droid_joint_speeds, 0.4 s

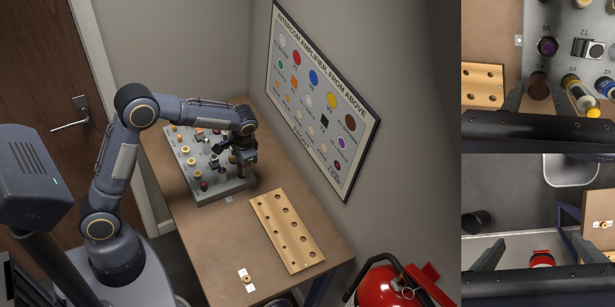R joints -19 -7 -18 108 -22 80 4, 330 -300 222, 0 0 -100, -3 100 0, 110. L joints -7 31 -12 87 -16 62 6, 509 261 95, 0 0 -100, -3 100 0, 46. Torso joints 496. Camera 166 -464 1224, 23 56 -80, 92 -39 0

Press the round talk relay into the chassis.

[0.00, 0.00, 0.00, 0.00, 0.00, 0.00, 0.00, 0.00, -0.11, -0.38, 0.00, 0.08, -0.04, 0.32, 0.01, 0.58, 0.000]
